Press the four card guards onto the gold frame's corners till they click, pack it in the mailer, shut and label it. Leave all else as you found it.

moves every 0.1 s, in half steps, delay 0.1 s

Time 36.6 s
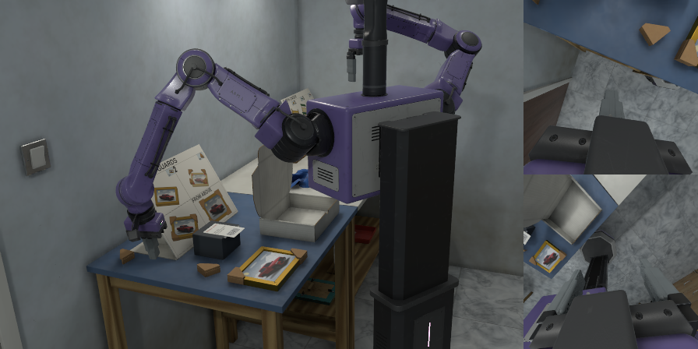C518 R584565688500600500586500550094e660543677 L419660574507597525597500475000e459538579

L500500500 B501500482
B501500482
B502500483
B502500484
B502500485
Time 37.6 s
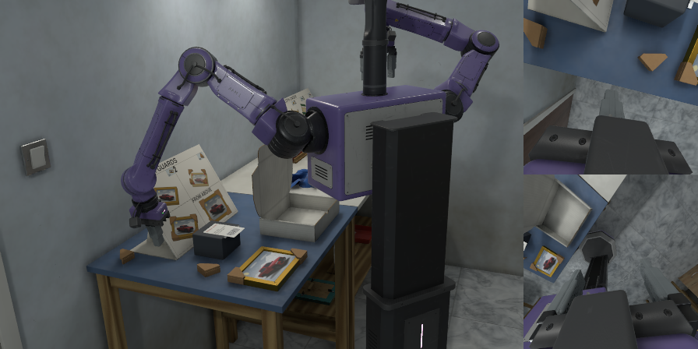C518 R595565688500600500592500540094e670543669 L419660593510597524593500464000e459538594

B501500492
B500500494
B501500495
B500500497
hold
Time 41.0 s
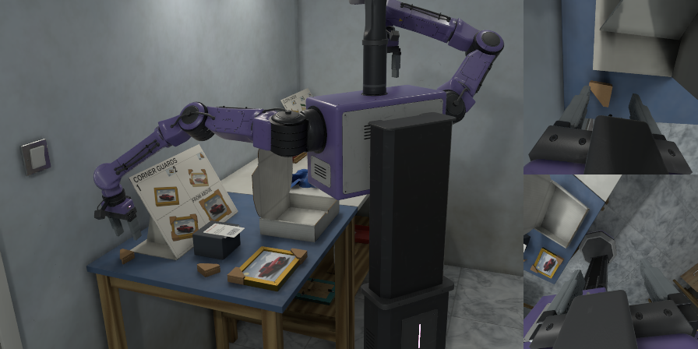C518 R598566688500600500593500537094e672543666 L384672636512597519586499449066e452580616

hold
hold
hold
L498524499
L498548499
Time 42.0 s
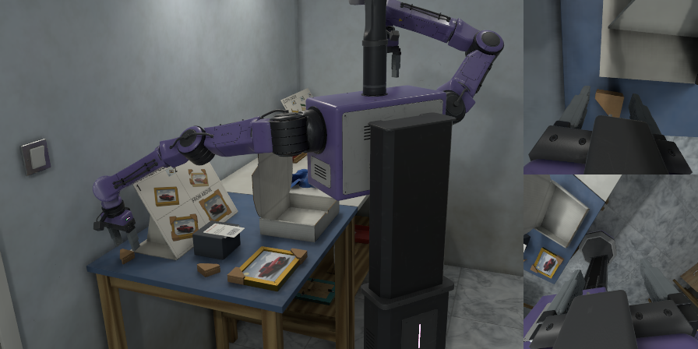C518 R598565688500600500593500537094e672543666 L382684638512598519586500448066e450595610

L500510500
hold
L500500500500500500497
L500500500
L500500500500500500497
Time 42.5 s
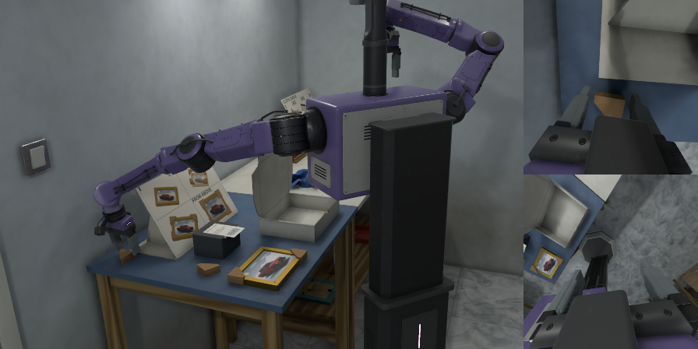C518 R598565688500600500593500537094e672543666 L382687638511598519586500448063e450599608

hold
L500500500500500500497
hold
L500500500500500500497
hold
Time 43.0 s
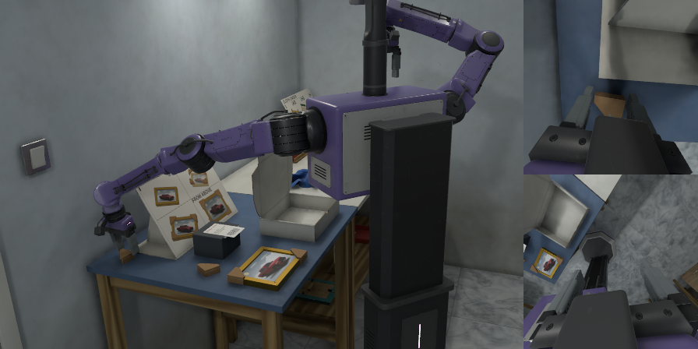C518 R598565688500600500593500537094e672543666 L382687638512598519586500448057e450599608

L500498500501500498497
hold
L501500498500500500497
hold
L500500500500500500497
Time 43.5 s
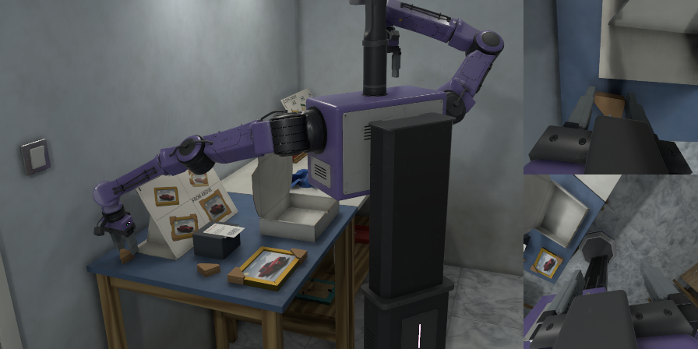C518 R598565688500600500593500537094e672543666 L382687638512597519586500448051e450600607

L500498500500500500497
L500500500500500500497
L500500500
L500500500500500500497
hold
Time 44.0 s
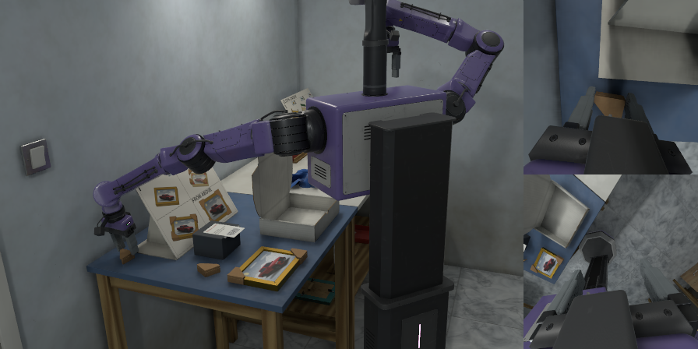C518 R598565688500600500593500537094e672543666 L382687638512597519586500448051e450600607

L500494500
L500472500
L503444500
L517428487500492500500
L536422474500486500500
L560430452500476500500
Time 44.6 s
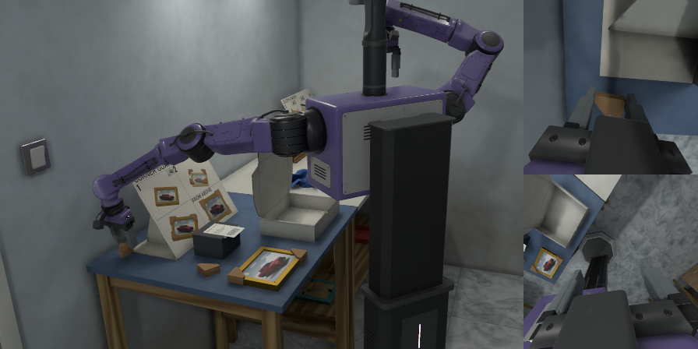C518 R598565688500600500593500537094e672543666 L382680638512597520586500449051e451590613

L581438435500468500500e545354540
L596448421498460499500e551360525
L602452416498456499500e554374514
L602454416498456499500
L599456418498458499500
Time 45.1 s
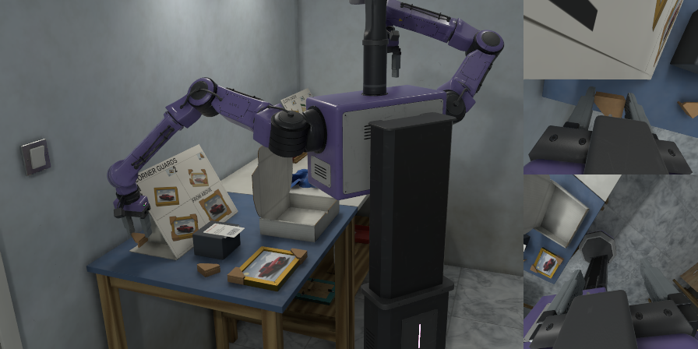C518 R598565688500600500593500537094e672543666 L399666625506597522596501471051e460560621

L585462430498464499500
L567470445500472497500
L543482464500482497500
L523492482
L507498493
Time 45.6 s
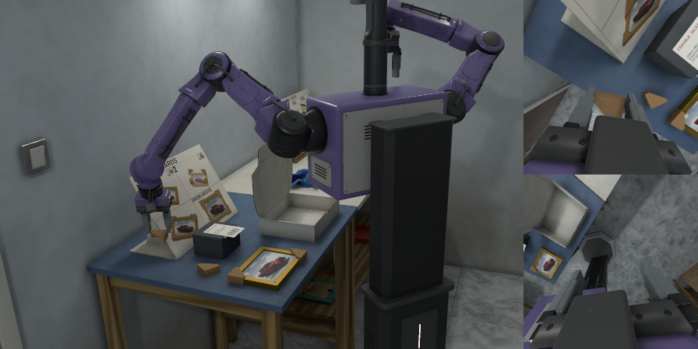C518 R598565688500600500593500537094e672543666 L416658611500597523600501496051e469544621

hold
hold
hold
B500500502
B500500506
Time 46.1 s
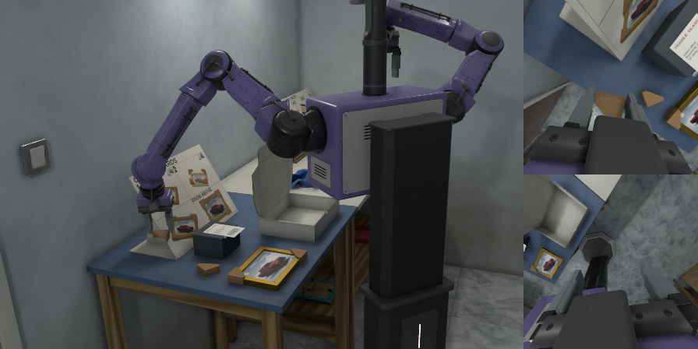C518 R598565688500600500593500537094e672543666 L417658610501597523600500498051e470544622

B499500512
B499500519
B499500526
L500500497 B499500532
R497500500 B498500538
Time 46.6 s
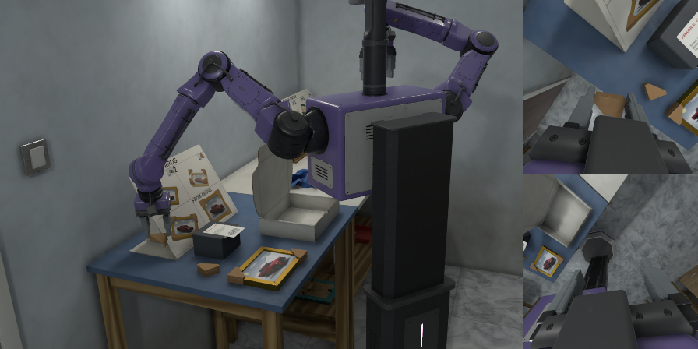C518 R593565688500600500591500542094e668543671 L416658602500597523600500503051e468544616

L500500497500498500500 B498500543
B497500549
B497500554
B497500559
B497500564
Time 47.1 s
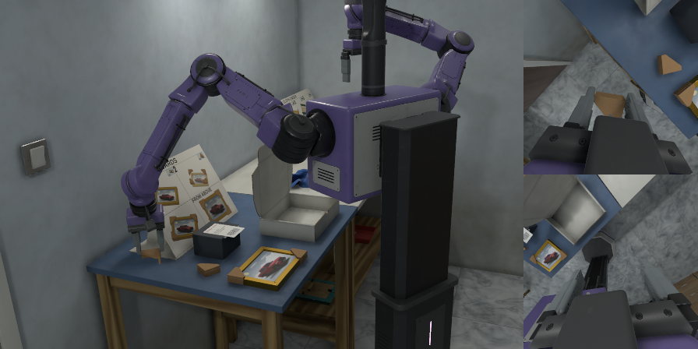C518 R576566689500600500583500556094e653543683 L416658574496597522598500519051e465544597

B497500568
L500500497 B497500572
B496500576
B496500579
R500498497 B496500582
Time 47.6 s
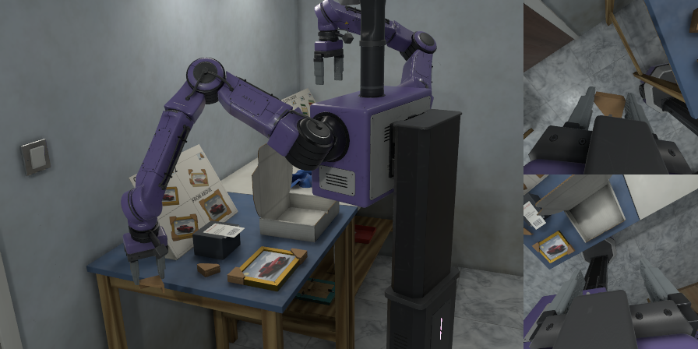C518 R551566684500600500566500575094e627543698 L424658533490597521590500543051e466544567

B496500584
B495500587
B495500588
B496500589
B496500590
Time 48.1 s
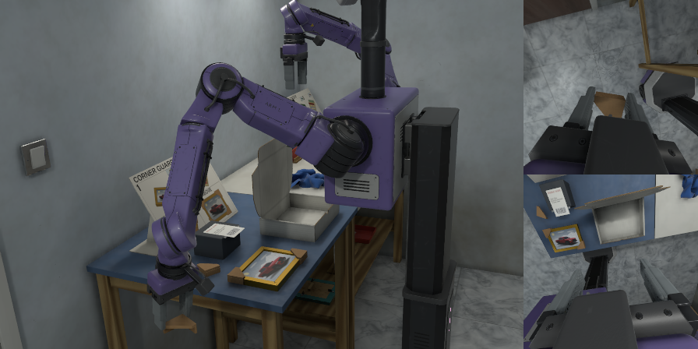C518 R523565669500600500541500591094e591543705 L448658487485597517573500568051e477544532

B496500591
B495500590
B495500589
B495500588
B496500587
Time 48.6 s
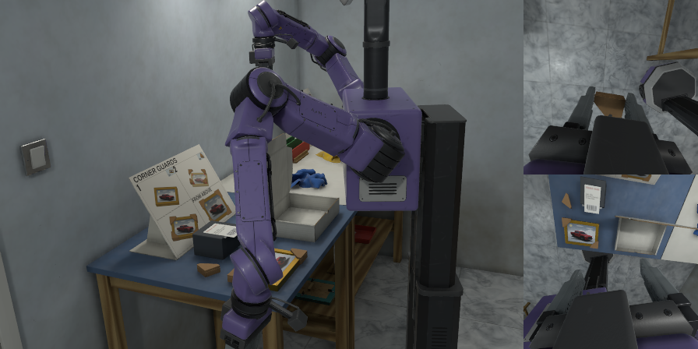C518 R500565646500600500510500600094e553543702 L486658449480597511548500588051e500544501

B496500584
B496500581
B496500578
B496500575
R502500501 B496500571
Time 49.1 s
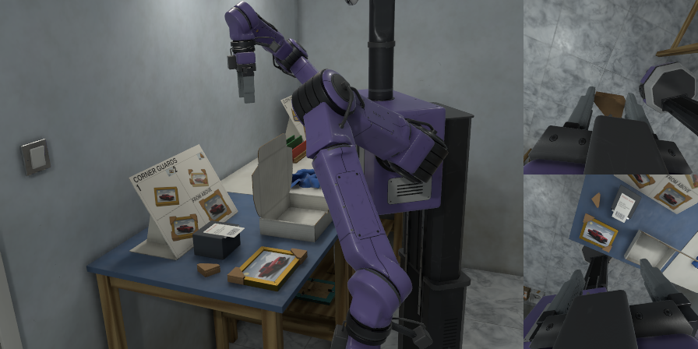C518 R486565618500600500480500598094e520543688 L531658427478597505519500598051e529544480

B496500567
L499500502 B497500562
B497500557
B497500552
R500500503 B497500546
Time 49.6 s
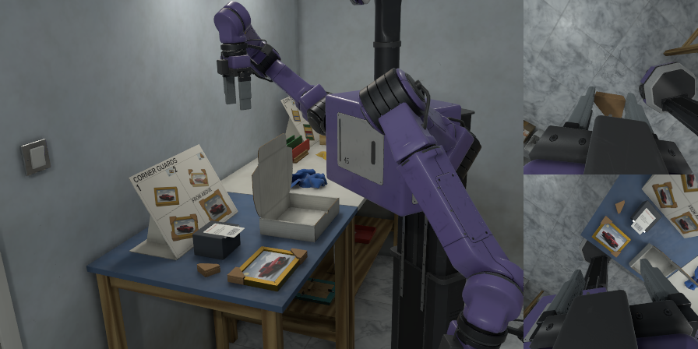C518 R481565594500600500457500590094e498543670 L570658419477597499496500600051e555544470

B498500541
B499500535
L497498500 B499500529
B499500522
B499500516
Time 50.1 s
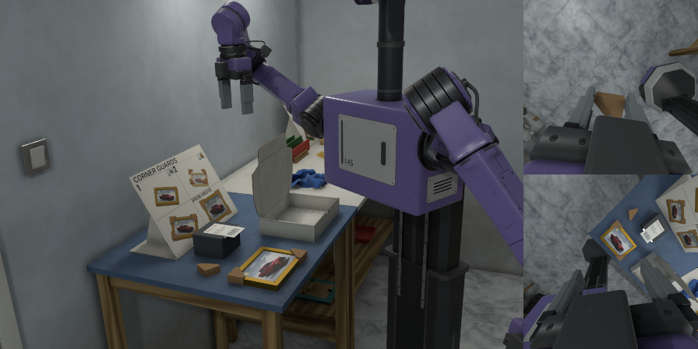C518 R481565580500600500445500583094e487543657 L594658419477597496482500598051e572544468

R499500504 L497500500 B499500510
L499500502 B498500504
B492500499
B480500496
B467500493
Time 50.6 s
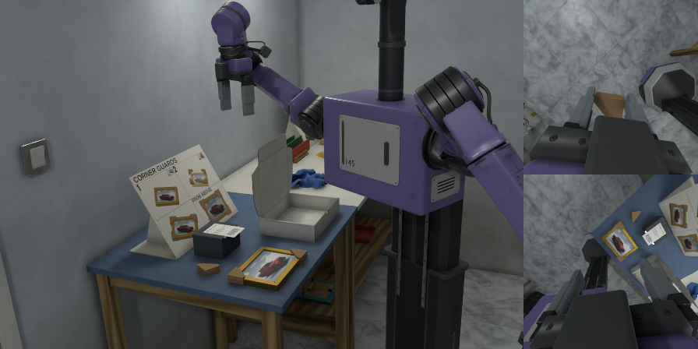C518 R482566577500600500442500582094e486543655 L600658419478597495479500598051e576544468

B455500492
B445500491
B438500489
B435501487
B435501487
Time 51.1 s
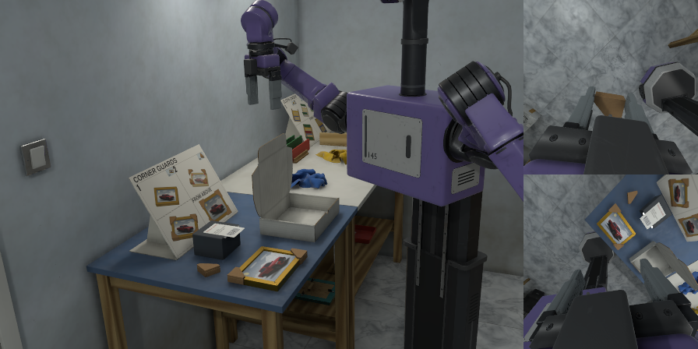C518 R502565595500600500445500583094e508543672 L615658433478597496482500598051e592544482

B437501489
B443500491
B451500491
B462500492
B475500493
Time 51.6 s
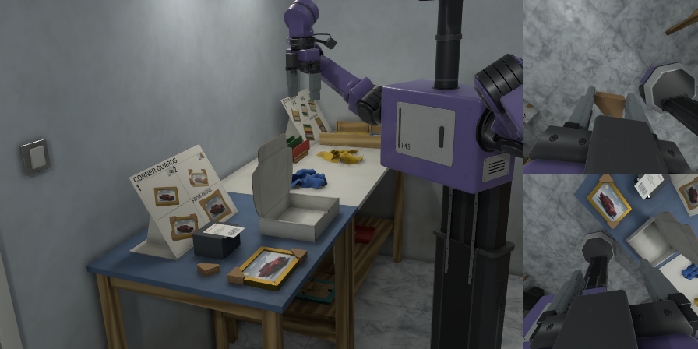C518 R529565616500600500448500586094e537543692 L635658450477597497486500599051e614544499

hold
B498500495
B501500488
B500500478
L500498503500502500500 B500500468
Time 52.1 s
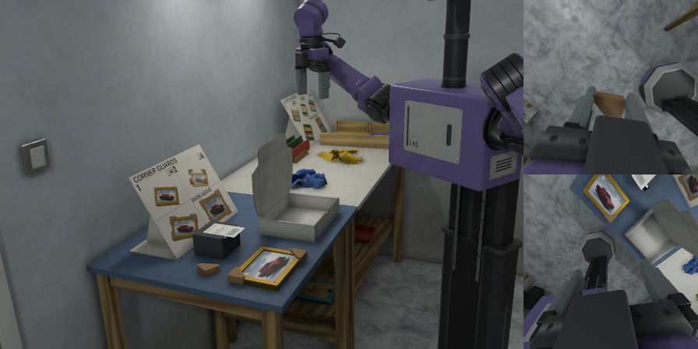C518 R533566621500600500450500587094e545543698 L636658452477597497488500599051e617544503

B500500459
B500500451
L496500499 B500500444
R497502500 B500500437
B500500431
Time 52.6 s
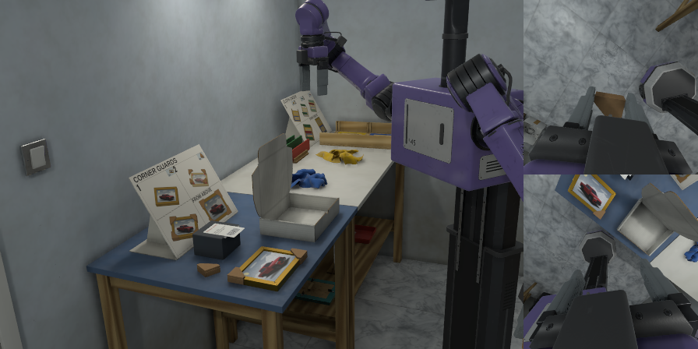C518 R536565637500600500464500593094e559543711 L611658455477597501504500600051e600544508

L500498503 B500500425
B500500421
B500500418
B500500416
B500500414
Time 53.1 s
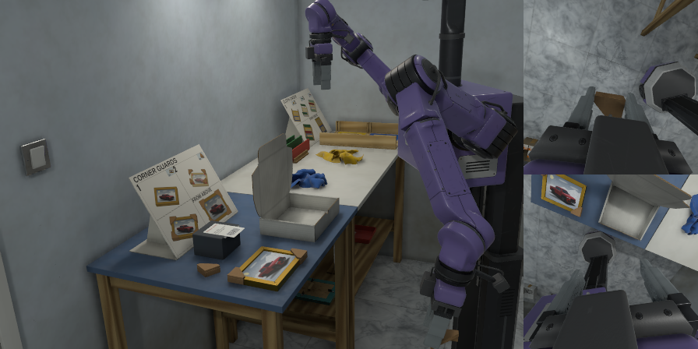C518 R546566665500600500490500600094e588544730 L569658469478597507531500595051e573544523

L500500500 B500500414
B500500415
B500500417
B500500420
B500500425
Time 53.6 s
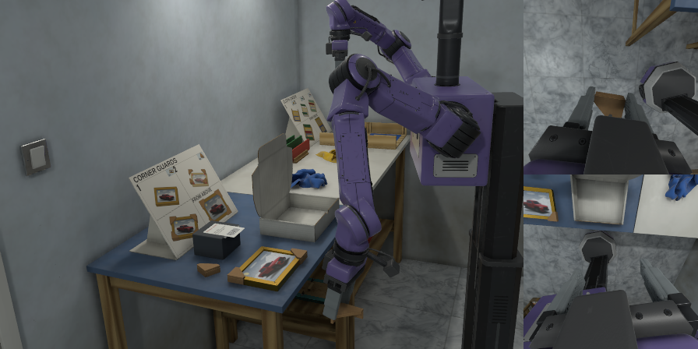C518 R566566691500600500521500598094e625544740 L528658497482597513558500581051e548544547

L501500498 B500500430
B500500436
B500500443
L501500498 B500500451
B500500459
